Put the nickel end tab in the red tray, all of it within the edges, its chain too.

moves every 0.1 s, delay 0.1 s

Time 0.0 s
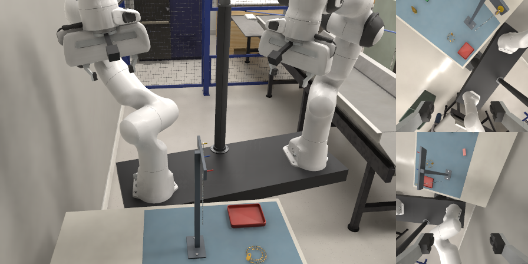C530 R449581463510599495407508464080e414588560 L562591482489599499428493569080e634575573

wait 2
L500499500
L499498501499500500500
L498497502e499499503
L498496503498500500500e498498505
L496495503497501500500e498498506
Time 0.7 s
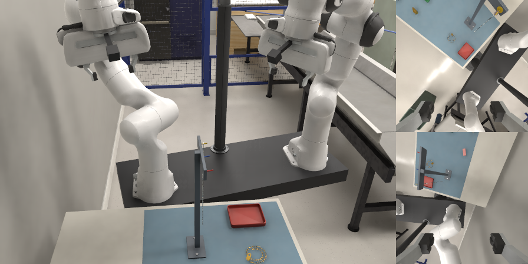C530 R449581463510599495407508464080e414588560 L561590482489599498428493569080e634575574

L496494504497501500500e497498506
L495494504497501500500e497498507
L494494505497501500500e496498507
L493494505497500499500e495498508
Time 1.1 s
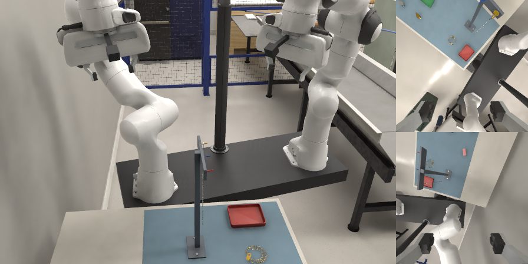C530 R449581463510599495407508464080e414588560 L560587484489599494429497571080e633575577

L492495505496500499500e494498508
L490497505496501499500e493498508
L489498505496502499500e492499508
L488499504496502498500e491499507
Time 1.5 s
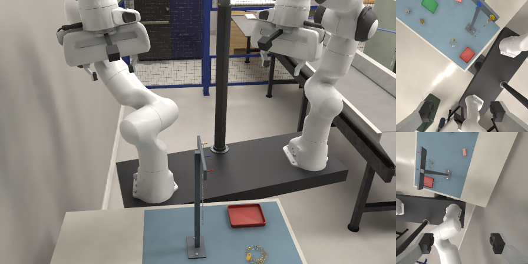C530 R449581463510599495407508464080e414588560 L556585486490599488430501571080e631574580

L486502504497501498500e490499506
L485505502497501498500e489500505
L485507501497502498500e489500504
L485510500498502498500e489500503
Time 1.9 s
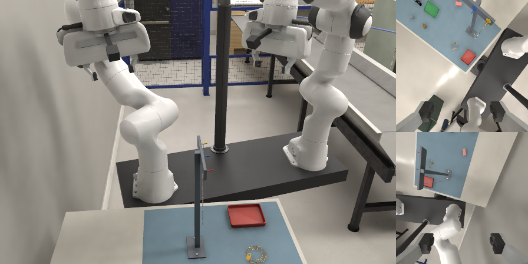C530 R449581463510599495407508464080e414588560 L550586488493598483432507573080e626573583

L485513499499502498500e488501501
L484515498499502498500e488501499
L484517497499502498500e489502498
L486519495500502498500e490502496
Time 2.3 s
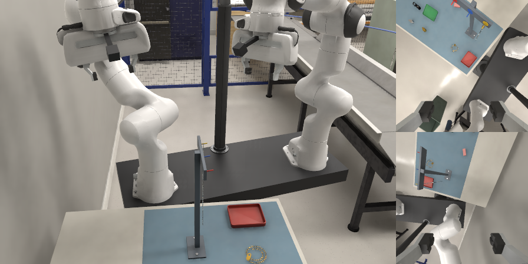C530 R449581463510599495407508464080e414588560 L543591487495598481434511575080e621574583

L487521494501503499500e491502494
L488521493501503500500
L489520493502502500500
L490520493502502501500
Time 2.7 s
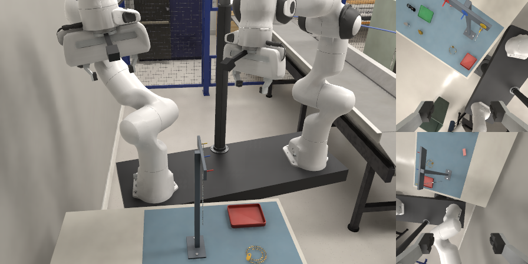C530 R449581463510599495407508464080e414588560 L537600485497598482438512577080e617575581

L491520493502502501500
L493518493502502502500e500502490
L494516493503502503500e503502489
L495515492503502504500e505502488
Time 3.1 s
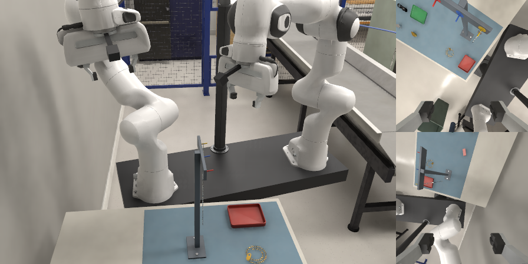C530 R449581463510599495407508464080e414588560 L533608482496599486440509579080e615576577

L495514491503502505500e506502487
L497509492503502505500e507502490
L498504496502502505500e507501493
L499502496501501505500e508500495
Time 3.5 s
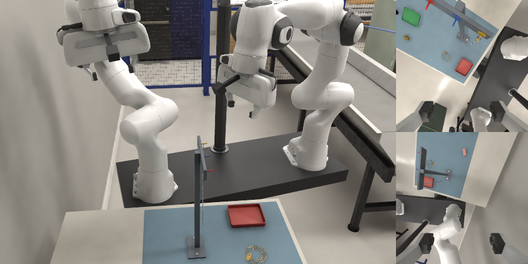C530 R449581463510599495407508464080e414588560 L531614479490599490442502581080e617577572

L500501496501501505500e508500495
L500498496501501505500e508500495
L500496497501501505500e508500496
L501494497500501505500e509500498
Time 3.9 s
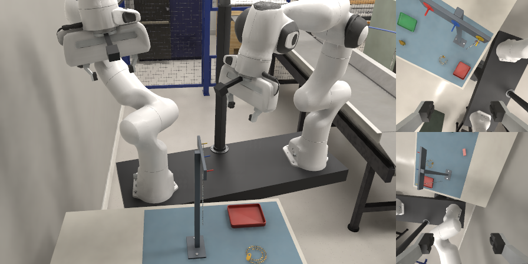C530 R449581463510599495407508464080e414588560 L531613477481598492444496582080e621577570

L502493498500500505500e509500498
L502493499500500504500e508500499
L501493499500501504500e507500499
L501493499500501503500e506500499
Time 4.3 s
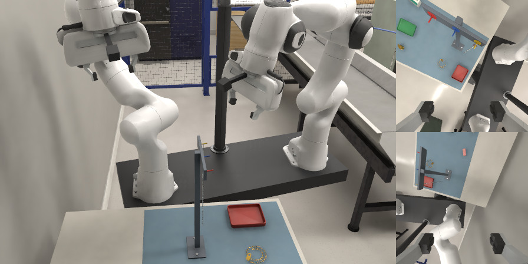C530 R449581463510599495407508464080e414588560 L532611476475597492444493583080e624577569

L502494498500500503500e505500500
L501495499499500503500e505500500
L501496500
L501497500500500501500
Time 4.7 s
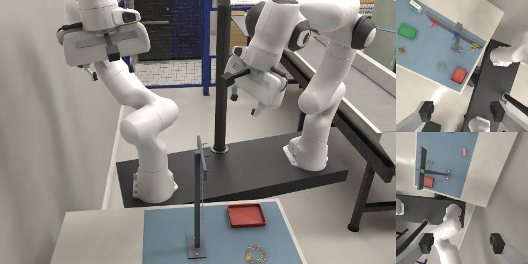C530 R449581463510599495407508464080e414588560 L532608476471595491445491583080e626577569

L500498500
hold
hold
L498504500499502501500e505501497
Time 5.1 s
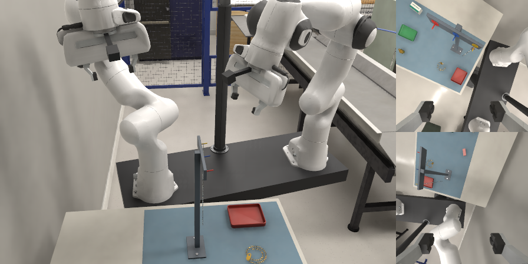C530 R449581463510599495407508464080e414588560 L532607476470595491445490583080e627577569

L496508499498504503460e511502494
L493514498496506506460e518504489
L489519498494509509460e525507484
L486521498494511510500e527510479
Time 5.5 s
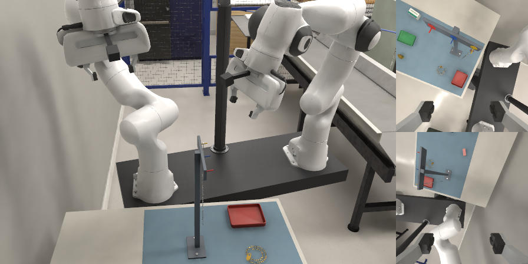C530 R449581463510599495407508464080e414588560 L530611475465593490451491587080e631577567

L485522497494511511500e526514475
L484523498493511511461e524517472
L484522498493511511500e522520471
L483521498494511511500e518523469
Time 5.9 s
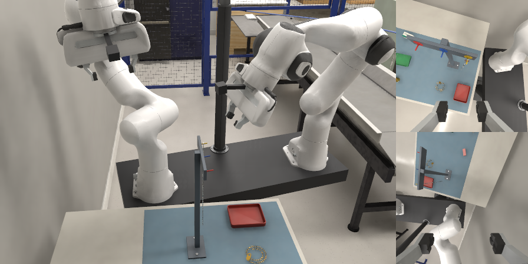C530 R449581463510599495407508464080e414588560 L524620474450586488467494594040e642583556

L483520498494510510500e514525470
L487516499495507508500e510521476
L491510500497505506500e507516483
L495505500e505512488
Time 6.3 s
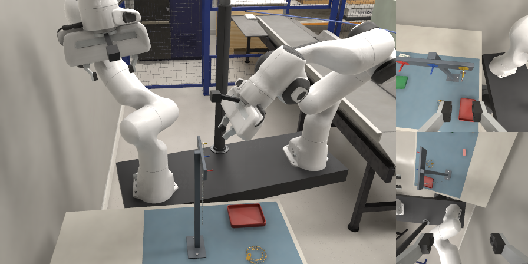C530 R449581463510599495407508464080e414588560 L518628473437577489482499598028e648593544

L497502499499501502500e503508493
L499501500
hold
hold
